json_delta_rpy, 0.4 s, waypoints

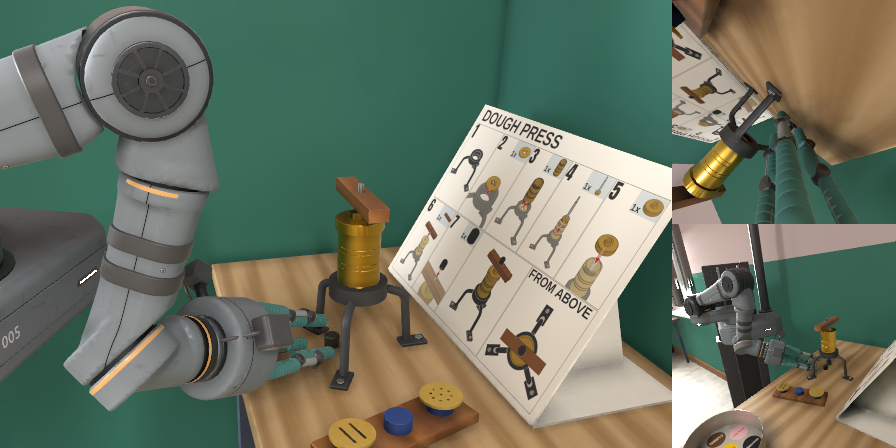R 379 219 28, 38 84 -38, -16 -35 -92, 31. Base. Camera 525 -483 438, -16 93 -34, 98 17 1

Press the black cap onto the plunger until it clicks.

{"arm": {"position": {"x": 18.2, "y": 37.4, "z": -3.3}, "rotation": {"roll": 0.1, "pitch": -0.4, "yaw": 0.0}}}
